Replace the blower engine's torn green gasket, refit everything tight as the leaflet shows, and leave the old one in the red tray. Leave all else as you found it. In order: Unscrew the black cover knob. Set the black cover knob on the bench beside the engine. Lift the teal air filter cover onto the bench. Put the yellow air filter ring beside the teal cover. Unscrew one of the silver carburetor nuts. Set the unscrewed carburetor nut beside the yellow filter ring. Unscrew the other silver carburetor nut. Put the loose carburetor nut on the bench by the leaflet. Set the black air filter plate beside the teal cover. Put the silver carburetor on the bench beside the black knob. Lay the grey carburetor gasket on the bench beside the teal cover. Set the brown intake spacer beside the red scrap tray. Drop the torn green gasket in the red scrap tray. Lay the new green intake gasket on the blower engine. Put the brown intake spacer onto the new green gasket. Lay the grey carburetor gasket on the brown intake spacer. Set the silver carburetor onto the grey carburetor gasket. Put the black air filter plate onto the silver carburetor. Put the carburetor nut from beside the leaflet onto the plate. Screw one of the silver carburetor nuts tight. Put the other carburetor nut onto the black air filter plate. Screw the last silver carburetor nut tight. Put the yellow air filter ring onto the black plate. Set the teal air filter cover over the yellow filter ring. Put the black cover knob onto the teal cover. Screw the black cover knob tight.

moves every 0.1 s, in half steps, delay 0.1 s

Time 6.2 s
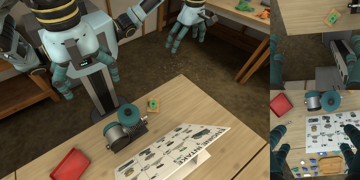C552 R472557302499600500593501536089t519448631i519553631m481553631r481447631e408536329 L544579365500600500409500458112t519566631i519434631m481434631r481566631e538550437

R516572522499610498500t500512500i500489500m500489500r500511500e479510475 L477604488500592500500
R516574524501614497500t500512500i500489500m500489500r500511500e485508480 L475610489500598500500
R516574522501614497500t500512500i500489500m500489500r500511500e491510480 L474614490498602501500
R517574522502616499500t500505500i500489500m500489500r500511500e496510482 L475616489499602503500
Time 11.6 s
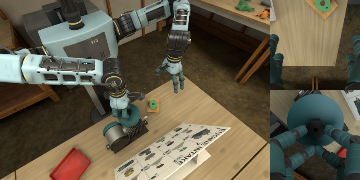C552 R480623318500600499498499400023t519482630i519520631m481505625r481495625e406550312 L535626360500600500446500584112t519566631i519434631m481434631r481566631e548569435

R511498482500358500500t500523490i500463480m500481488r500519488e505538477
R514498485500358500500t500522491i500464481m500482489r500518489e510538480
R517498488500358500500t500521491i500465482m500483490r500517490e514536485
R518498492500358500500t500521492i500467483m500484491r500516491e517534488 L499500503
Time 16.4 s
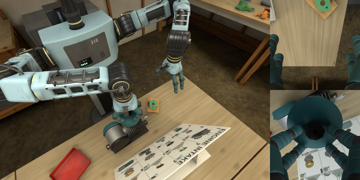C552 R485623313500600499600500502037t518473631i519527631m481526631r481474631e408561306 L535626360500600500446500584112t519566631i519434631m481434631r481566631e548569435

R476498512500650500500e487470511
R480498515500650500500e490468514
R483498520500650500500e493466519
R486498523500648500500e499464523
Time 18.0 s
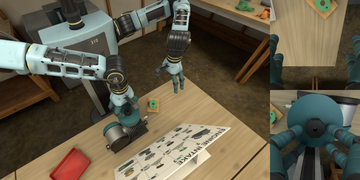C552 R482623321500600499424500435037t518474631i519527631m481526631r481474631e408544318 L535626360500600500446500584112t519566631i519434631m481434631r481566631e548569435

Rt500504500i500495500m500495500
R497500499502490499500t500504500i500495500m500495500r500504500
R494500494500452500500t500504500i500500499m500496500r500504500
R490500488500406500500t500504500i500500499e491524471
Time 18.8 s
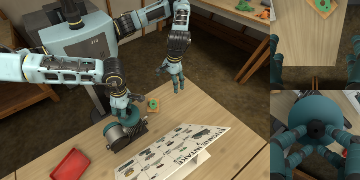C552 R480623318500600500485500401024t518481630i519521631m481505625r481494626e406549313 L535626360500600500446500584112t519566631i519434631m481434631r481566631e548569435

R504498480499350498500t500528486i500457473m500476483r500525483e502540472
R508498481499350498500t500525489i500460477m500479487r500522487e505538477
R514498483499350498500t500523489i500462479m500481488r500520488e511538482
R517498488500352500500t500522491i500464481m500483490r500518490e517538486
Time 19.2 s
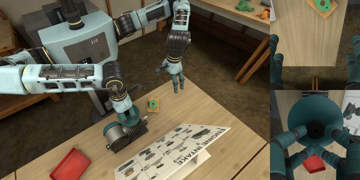C552 R481623315500600500564500423023t518481630i519521631m481504625r481494626e405555308 L535626360500600500446500584112t519566631i519434631m481434631r481566631e548569435

R520498491500352500500t500520491i500466483m500484491r500515491e520536490
R522498497500350500500t500519492i500468485m500486492r500514492e523534493
R522498503500350500500t500518493i500470486m500487493r500513493e523530495
R521498508500350500500i500471487m500488494r500512494e525528498
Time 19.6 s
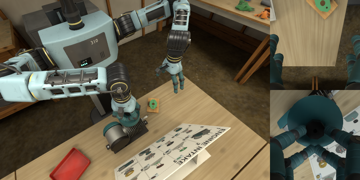C552 R485623313500600500600500497024t518481630i519520631m481505626r481494626e408561306 L535626360500600500446500584112t519566631i519434631m481434631r481566631e548569435

R521498512500350500500r500511494e523526499
R518498517500350500500t500518493m500489494e521524502
R515498520500350500500i500472488r500511494e517522501
R510498524500352500500t500517494i500473489m500490495r500510495e517520501
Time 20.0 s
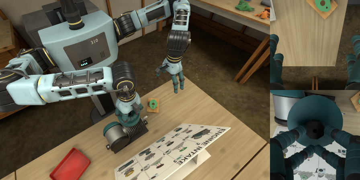C552 R488623314500600500568500573024t518480630i519520631m481505626r481494626e412565306 L535626360500600500446500584112t519566631i519434631m481434631r481566631e548569435

R506498525502352499500i500474489r500509495e513518500
R500498527500350500500t500516494m500491495e508518498
R496498527502350499500i500475490m500492496r500508496e505518496
R490498526499350498500t500515495i500476491r500507497e500516494
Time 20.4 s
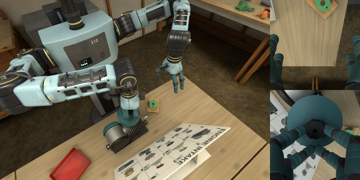C552 R489622318500600500491500600024t518480630i519520631m481505626r481493626e414568306 L535626360500600500446500584112t519566631i519434631m481434631r481566631e548569435

R486498523500352500500i500477491m500493497e496516493
R481498521500350500500e493516492
R478498517500350500500t500514495i500478491m500494497r500506497e491516490
R477498514500358500500i500479492m500495498r500505498e488516489
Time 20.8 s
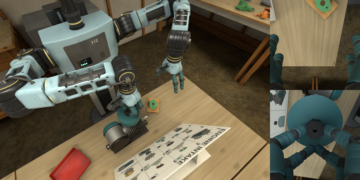C552 R488622321500600500420500559024t518480631i519520631m481505627r481493627e413570305 L535626360500600500446500584112t519566631i519434631m481434631r481566631e548569435

R482498508500398500500t500513496i500480492m500496498r500504498e491512492
R489498506500444500500
Ri500480493
Rt500512496i500481493m500497498r500504498
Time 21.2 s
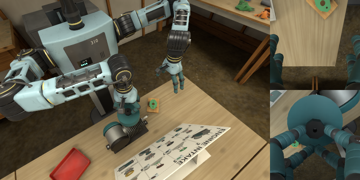C552 R485622322500600500400500509024t518480631i519520631m481505627r481493627e411572303 L535626360500600500446500584112t519566631i519434631m481434631r481566631e548569435

hold
Rm500497499r500503499
Rt500506498i500490497m500498499r500501499
Rt499500500i500500501m500499500r500499500
Rt500498500i500502500m500502500r500498500
Rt500496500i500504499m500504500r500496500
R501500502500528500500t500493500i500506499m500514502r500489502
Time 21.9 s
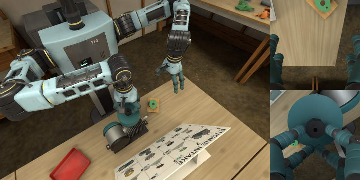C552 R485622322500600500400500508029t518478631i519523632m481506627r481491627e411572303 L535626360500600500446500584112t519566631i519434631m481434631r481566631e548570435

R508500498500572500500t500493500m500516503r500487503
R513500494500614500500t500498500i500502500m500514503r500488503e511488509
R515500489500638500500m500510502r500491502e512484511
R514498485500646500500e512482511
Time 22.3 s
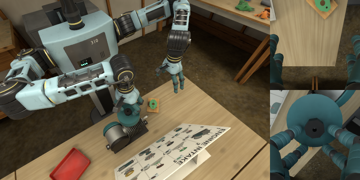C552 R487622322499600500412499547039t518472631i519528631m481522630r481478630e412572304 L535626360500600500446500584112t519566631i519434631m481434631r481566631e548569435

R513498481500648500500r500496501e509486510
R508498481500648500500m500502501e502486508
R503498478499650498500e502486506
R497498478499650498500e497484503
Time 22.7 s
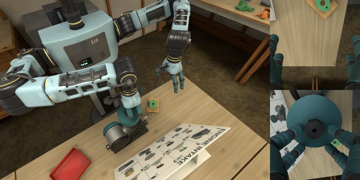C552 R489622319500600500475499597038t518473631i519527631m481526631r481474631e414569305 L535626360500600500446500584112t519566631i519434631m481434631r481566631e548569435

R493498477500650500500e492484502
R489498478500648500500e490484501
R484500482500648500500e488480502
R481500485500648500500
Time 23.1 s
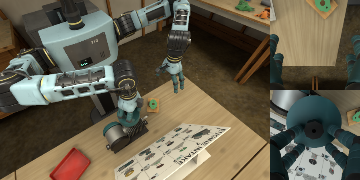C552 R489622315500600500556500583038t518473631i519527631m481526631r481474631e413566306 L535626360500600500446500584112t519566631i519434631m481434631r481566631e548569435

R477498488500650500500
R474498491500650500500e482478502
R474498498500650500500e480474504
R473498502500648500500e481470506
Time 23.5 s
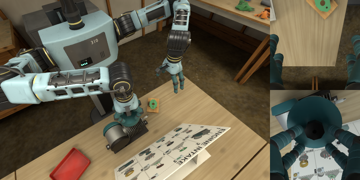C552 R485622313500600500599500513038t518473631i519527631m481526631r481474631e409563306 L535626360500600500446500584112t519566631i519434631m481434631r481566631e548569435

R475498508500648500500e483470507
R476498512500648500500e487468511
R480498515500650500500e490468514
R483498518502650499500e493466519
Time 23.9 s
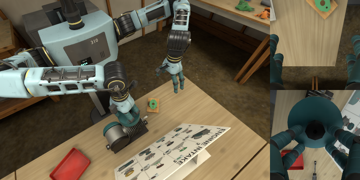C552 R482622314500600500576500435038t518473631i519527631m481526631r481474631e406558307 L535626360500600500446500584112t519566631i519434631m481434631r481566631e548569435

R486500521502650499500e497466522
R491500524500648500500e502464527
R495498525500648500500e510464530
R502498525500648500500e515464535
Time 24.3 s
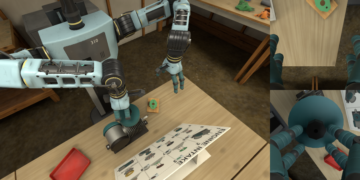C552 R480622318500600500502500400038t518473631i519527631m481526631r481474631e405552311 L535626360500600500446500584112t519566631i519434631m481434631r481566631e548569435

R507498523500650500500e518466538
R507498517500624500500e519472534
R505498509500580500500
hold
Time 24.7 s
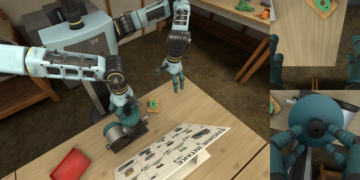C552 R482622321500600500431500428038t518473631i519527631m481526631r481474631e408546316 L535626360500600500446500584112t519566631i519434631m481434631r481566631e548569435

hold
R496500501
hold
Rt500504500i500495500m500495500r500505500
hold
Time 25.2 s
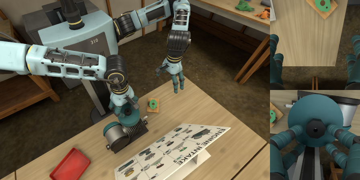C552 R482622321500600500424500435038t518473631i519527631m481526631r481474631e408545318 L535626360500600500446500584112t519566631i519434631m481434631r481566631e548569435

R496498501t500504500i500495500m500495500r500505500
R496498501500498500500t500504500i500494500m500495500r500505500
R496498499500490500500t500504500i500499500m500496500r500504500
R492500494500452500500t501500500i500498499m500498499r500501499
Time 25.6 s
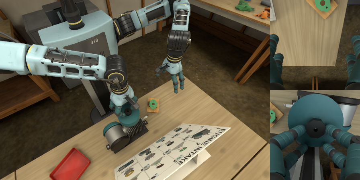C552 R482622321500600500424500435029t518478631i519523632m481521631r481479631e408545318 L535626360500600500446500584112t519566631i519434631m481434631r481566631e548569435

R488500489500408500500t500513495i500477490m500479491r500521491e487524473
R488500483499372498500t500525488i500459477m500463478r500537478e485532465
R491498478499356498500t500532482i500451466m500458469r500542469e487536464
R495498478500352500500t500529484i500455469m500472479r500528479e491540465
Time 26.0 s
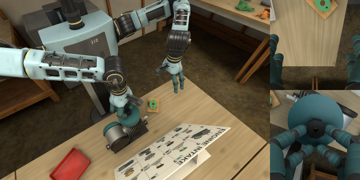C552 R481622320500600500456500410024t519481630i519521631m481505626r481494626e407548314 L535626360500600500446500584112t519566631i519434631m481434631r481566631e548569435

R502498479500352500500t500528486i500456472m500474481r500526481e497540470
R506498479500350500500t500526488i500459475m500476484r500524484e502542472
R511498482500350500500t500524489i500460477m500478486r500522486e505540477
R514498485500350500500t500523490i500462479m500479487r500521487e511538482
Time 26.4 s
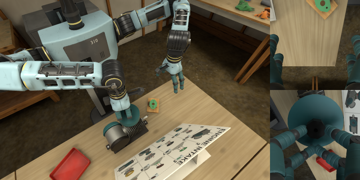C552 R480622316500600500537500407023t519481629i519521631m481505626r481495625e405554309 L534626360500600500446500584112t519566631i519434631m481434631r481566631e548569435

R518498490500352500500t500522491i500463480m500480488r500520488e517536486
R521498493502352499500t500521491i500464481m500481488r500519488e520534490
R523498499502350499500i500465483m500482490r500518490e521532493
R523498505500350500500t500520492i500467484m500484490r500517490e524530497
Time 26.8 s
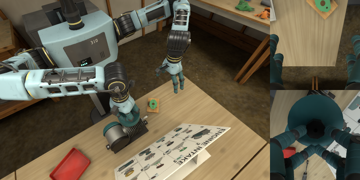C552 R483622313500600500594500466024t519481630i519521631m481505626r481495626e407560306 L535626360500600500446500584112t519566631i519434631m481434631r481566631e548569435

R522498510499350498500m500484491r500516491e525528498
R520498517500350500500t500519493i500469486m500485492r500515492e525528500
R517498520500350500500t500518493i500470486m500486492r500514492e523526501
R514498523500350500500i500471487m500487493r500513493e521522502
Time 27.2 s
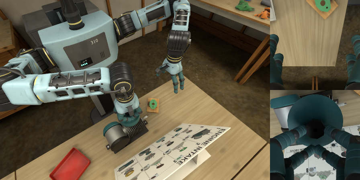C552 R487622313500600500588500548024t518480630i519520631m481505626r481495626e410564306 L535626360500600500446500584112t519566631i519434631m481434631r481566631e548569435

R508500527500350500500t500517494i500472488m500488494r500512494e517520501
R505498528500350500500i500473488m500489494r500511494e513518500
R499500530500352500500t500516494i500474489e510518499
R494500527500352500500i500475490m500490495r500510495e505518496
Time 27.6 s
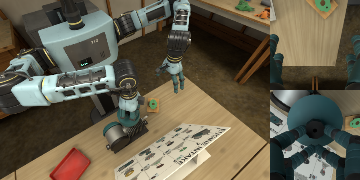C552 R489622316500600500522500597024t518480630i519520631m481505627r481494627e413567306 L535626360500600500446500584112t519566631i519434631m481434631r481566631e548569435

R488500527500350500500t500516494i500476490m500491495r500509495e500518494
R485500524500350500500e496516493
R479500521502350499500t501515495i500477491r500509496e493520490
R476500516502352499500e488518489
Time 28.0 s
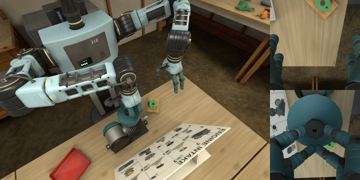C552 R489622320500600500442500581024t518480630i519520631m481506627r481494627e413570305 L535626360500600500446500584112t519566631i519434631m481434631r481566631e548569435

R475500512500358500500e488516489
R482500508500398500500
R487500504500442500500
Rm500492496r500508496
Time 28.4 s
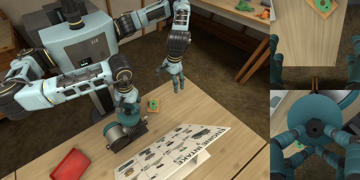C552 R486622322500600500401500517024t519480630i519520631m481506627r481494627e411572303 L535626360500600500446500584112t519566631i519434631m481434631r481566631e548569435

hold
Rt499514495i500478491m500493496
Rr500507496
R496500501500502500500t500507498i500489496m500496498r500504498
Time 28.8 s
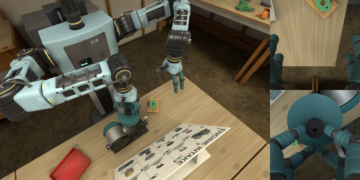C552 R485622322500600500400500507024t519480630i519520631m481506627r481494627e411573303 L535626360500600500446500584112t519566631i519434631m481434631r481566631e548569435

Rt501500500i500500501m500499500r500499500
Rt501498500i500502500m500502500r500498500
R497500503500502500500t500496500i500504500m500504500r500496500
R502500499500528500500t500494500i500507499m500513502r500488502
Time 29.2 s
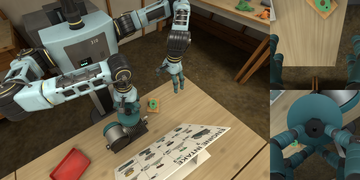C552 R485622322500600500400500508028t519478631i519522632m481507627r481492627e411572303 L535626360500600500446500584112t519566631i519434631m481434631r481566631e548569435

R510500497500572500500t499493500i500505500m500515503r500485503
R515498493500614500500t499498500i500503500m500514503r500486503e514488510
R516498491500638500500t500501500m500510502r500491502e512484511
R515498487500646500500r500494501e510482512
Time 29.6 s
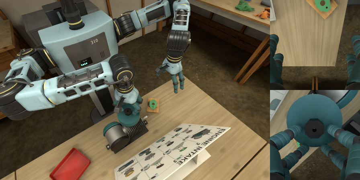C552 R487622322500600500407500538039t519471631i519527631m481520630r481480630e412572304 L535626360500600500446500584112t519566631i519434631m481434631r481566631e548569435

R511498482499648498500e507486508
R508498479499648498500e504486507
R503498478499648498500e502486506
R499498477500648500500e497484505
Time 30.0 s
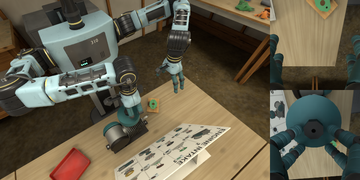C552 R489622319500600500466500594037t519473631i519527631m481525631r481474631e413569305 L535626360500600500446500584112t519566631i519434631m481434631r481566631e548569435

R493500479500650500500m500501500e494488502
R489498478500650500500e490484501
R484500482500650500500e485482500
R478498484500648500500e483480499
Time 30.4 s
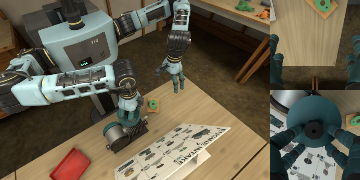C552 R489622316500600500547500588037t519473631i519527631m481526631r481474631e413567306 L535626360500600500446500584112t519566631i519434631m481434631r481566631e548569435

R477498488500648500500e481478500
R475498493500648500500e479478500
R474498498500650500500e480476502
R473500502500650500500e480474504
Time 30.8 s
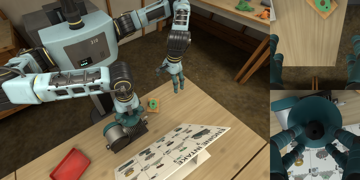C552 R486622313500600500597500524037t519473631i519527631m481526631r481474631e409563306 L535626360500600500446500584112t519566631i519434631m481434631r481566631e548569435

R475500506500650500500e482470508
R476498512500648500500e485468511
R480498517500648500500e488468514
R483498520502648499500e493466517
